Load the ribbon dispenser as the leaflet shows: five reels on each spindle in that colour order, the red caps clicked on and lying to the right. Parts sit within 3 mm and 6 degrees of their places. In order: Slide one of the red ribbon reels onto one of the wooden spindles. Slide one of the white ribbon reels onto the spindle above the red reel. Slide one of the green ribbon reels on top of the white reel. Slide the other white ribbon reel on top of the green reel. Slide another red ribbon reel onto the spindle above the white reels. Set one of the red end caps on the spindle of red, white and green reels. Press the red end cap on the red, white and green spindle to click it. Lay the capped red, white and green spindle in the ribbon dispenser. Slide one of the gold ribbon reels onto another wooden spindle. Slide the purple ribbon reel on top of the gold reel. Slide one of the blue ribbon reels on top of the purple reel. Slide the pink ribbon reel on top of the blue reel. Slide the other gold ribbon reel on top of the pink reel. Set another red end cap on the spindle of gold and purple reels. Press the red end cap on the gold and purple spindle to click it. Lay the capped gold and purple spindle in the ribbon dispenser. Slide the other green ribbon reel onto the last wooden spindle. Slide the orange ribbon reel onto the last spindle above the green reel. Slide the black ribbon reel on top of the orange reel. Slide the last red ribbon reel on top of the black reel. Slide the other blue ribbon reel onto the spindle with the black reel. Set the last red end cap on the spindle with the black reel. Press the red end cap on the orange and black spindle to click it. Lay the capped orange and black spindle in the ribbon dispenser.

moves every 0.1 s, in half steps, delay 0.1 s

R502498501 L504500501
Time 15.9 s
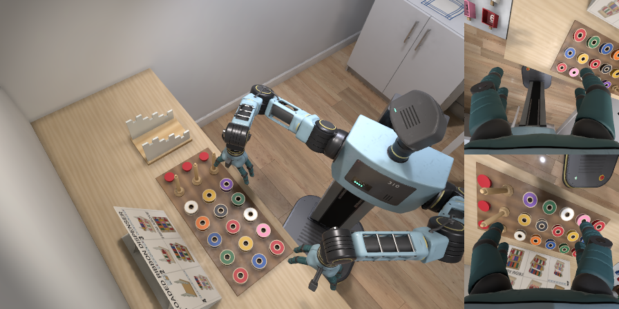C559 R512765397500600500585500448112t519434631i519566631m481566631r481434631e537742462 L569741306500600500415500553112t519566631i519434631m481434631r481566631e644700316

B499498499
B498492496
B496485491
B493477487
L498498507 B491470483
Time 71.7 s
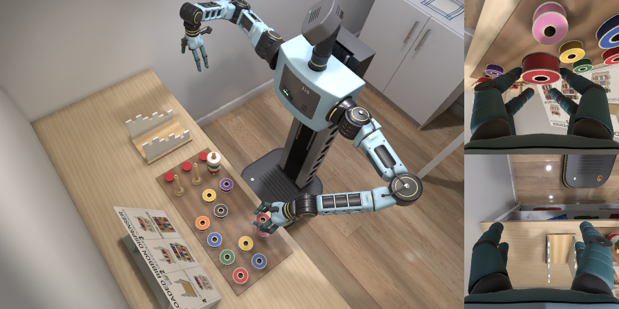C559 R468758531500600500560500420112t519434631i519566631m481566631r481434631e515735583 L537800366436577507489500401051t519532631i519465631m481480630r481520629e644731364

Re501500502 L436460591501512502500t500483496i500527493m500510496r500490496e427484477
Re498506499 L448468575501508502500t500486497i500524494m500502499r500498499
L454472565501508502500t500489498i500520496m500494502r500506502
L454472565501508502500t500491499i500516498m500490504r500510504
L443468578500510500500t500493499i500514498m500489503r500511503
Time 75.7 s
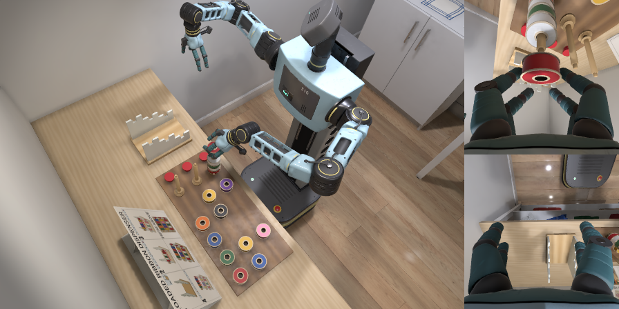C559 R468758531500600500560500420112t519434631i519566631m481566631r481434631e514736582 L490777429441577523464500407051t519532631i519465631m481480629r481520629e581721369

L504544499t500484496i500527493m500508497r500492497
L504546499t500487498i500523495m500498501r500502501
L504548501t500490499i500518497m500491504r500509504
L504542501t500493499i500514498m500488504r500512504
Lt500494499i500512498m500489503r500511503
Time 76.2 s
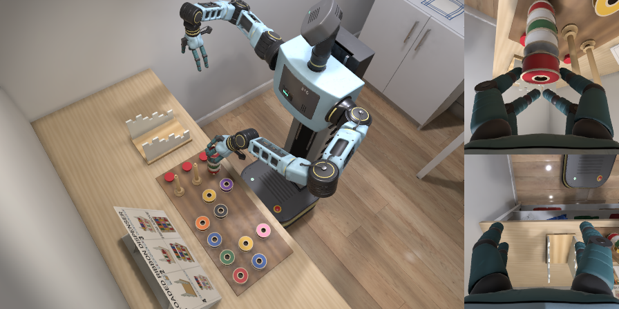C559 R468758531500600500560500420112t519434631i519566631m481566631r481434631e515736582 L490787430441577523463500407050t519532631i519465631m481489627r481511627e579725369

L502510499i500511499m500491502r500509502
Lt500492499i500514498m500498501r500502501
Lt500487498i500520496m500506498r500494498
Lt500482496i500528493m500515495r500485495
Lt500486497i500523495m500511496r500488496
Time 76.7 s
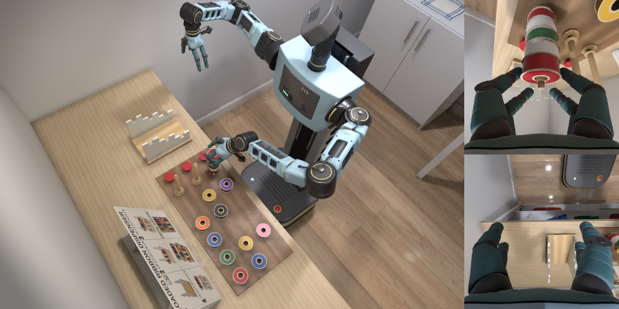C559 R468758531500600500560500420112t519434631i519566631m481566631r481434631e515736582 L490790430441577523464500407051t519532631i519465631m481480630r481520630e579727369

Lt500496499i500508499m500499500r500501500
Lt500502500i500499500m500489503r500511503
Lt500504500i500496500m500486504r500514504
Lt500506500i500495500m500487502r500513502
Lt500515500i500486500m500476502r500524502
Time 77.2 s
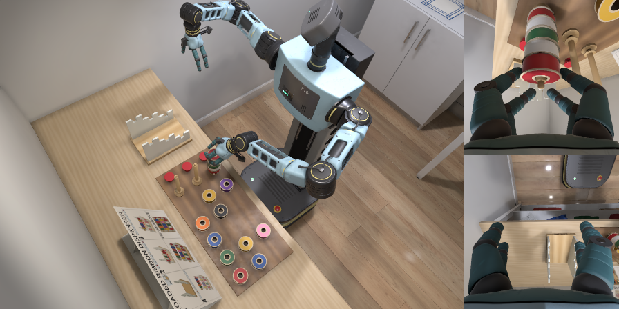C559 R468758531501600500560500420112t519434631i519566631m481566631r481434631e515736582 L490790430441577523464500407053t519533631i519464631m481483628r481517628e579727369

Lt500511500i500489499m500479501
Lt500505500i500495500r500517501
Li500501500
Li500503500m500496500
hold
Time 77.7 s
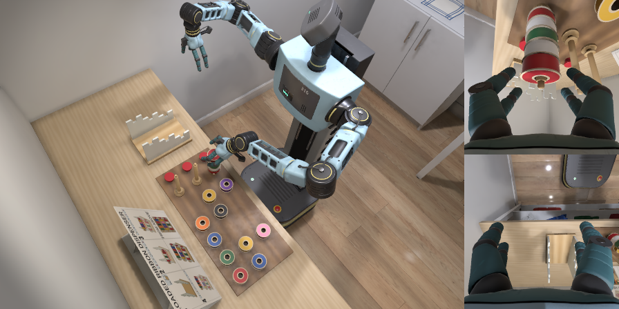C559 R468758531501600500560500420112t519434631i519566631m481566631r481434631e515736582 L490790430441577523464500407075t519545631i519453631m481458631r481542631e579727369

hold
L506496498
L524488489
L546478479
L567470458e568476467
L576470439500498500500e589478461
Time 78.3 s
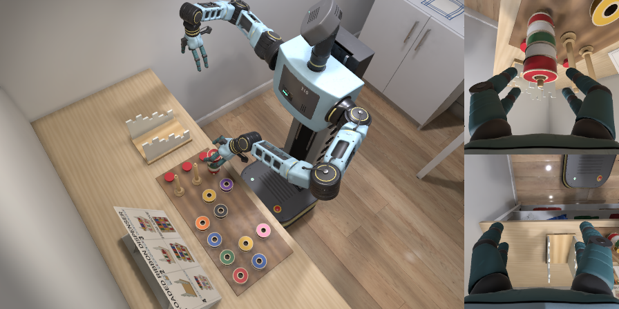C559 R468758532501600500560500420112t519434631i519566631m481566631r481434631e515736582 L493789428441577523464500407072t519544631i519456631m481456631r481544631e582726367

L561484421500496500500e590482465
L538500413500496500500
L511516420500496500500
L496522433500496500500
L486528444
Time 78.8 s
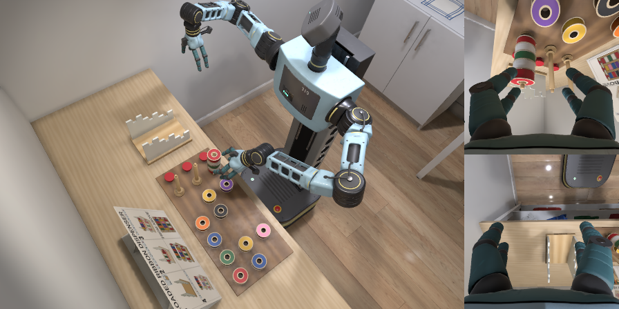C559 R468758531500600500560500420112t519434631i519566631m481566631r481434631e514736582 L503787412440577522466500406072t519544631i519456631m481456631r481544631e598724361

L480530443500496500500
L476540430500496500500
L474552416500496500500e496522499
L479562404e496526499
L487564402e500528500
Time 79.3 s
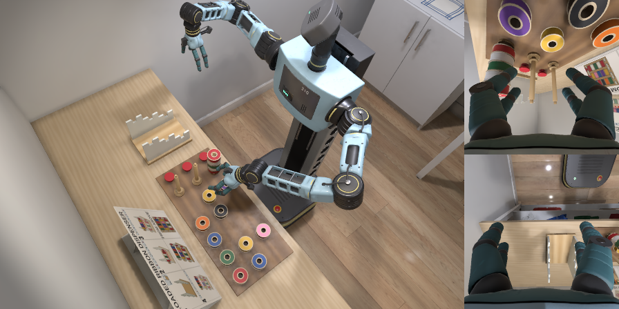C559 R468758531500600500560500420112t519434631i519566631m481566631r481434631e514736582 L497795398440577521468500405072t519544631i519456631m481456631r481544631e599727361

L497558416499496502500
L503542435
L503526460
L503512481
hold
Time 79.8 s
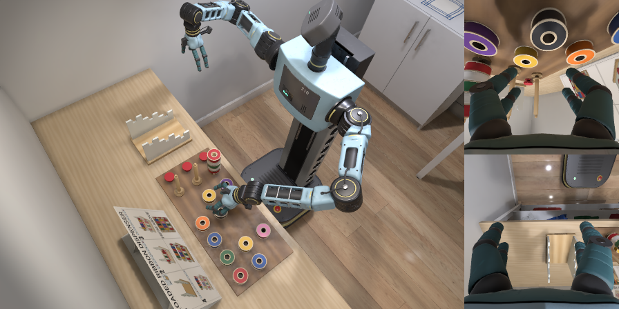C559 R468758531500600500560500420112t519434631i519566631m481566631r481434631e515736583 L496805384439576520469500405072t519544631i519456631m481456631r481544631e600733360

hold
hold
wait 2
R501500498498500501500
R498504494496502501500
R495510491492502500500e497512497
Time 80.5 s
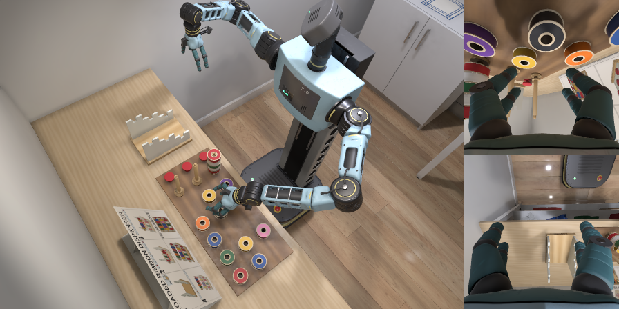C559 R468758531500600500560499420112t519434631i519566631m481566631r481434631e515736582 L496805383439577519469500405072t519544631i519456631m481456631r481544631e599733360

R492516486489502499500e497518497
R488522480485502500500e496524495
R482528474481504499500e493530491
R480532464477504500500e490534488
R477536455473504499500e490538486
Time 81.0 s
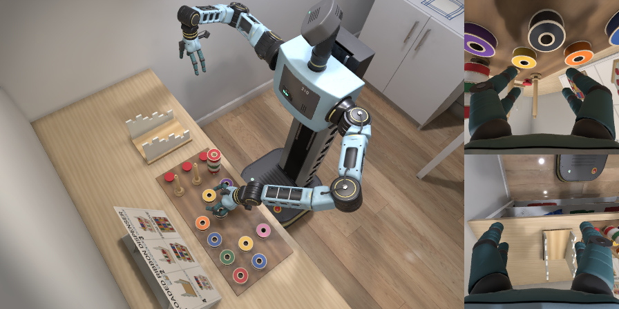C559 R465762527501600490558491419112t519434631i519566631m481566631r481434631e514739582 L496805383439577519469500405072t519544631i519456631m481456631r481544631e599733360

R476538444471502500500e489542484
R473540433469500500500e483546478
R471540419467498501500e477548471
R471538404467496501500e471550464
R473534389466494503500e465548458
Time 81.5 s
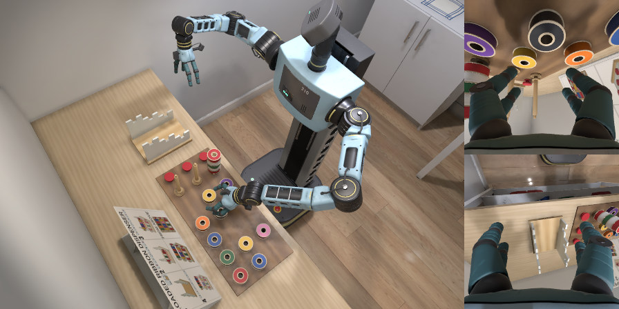C559 R460770516502596472557476422112t519434631i519566631m481566631r481434631e511748578 L496805383439577519469500405072t519544631i519456631m481456631r481544631e599733360

R475528374466492505500e461546451
R478522363467490507500e455540444
R484514353469486507500e449532435
R490506345470484511500e448524432
R495498341473482514500e445514428
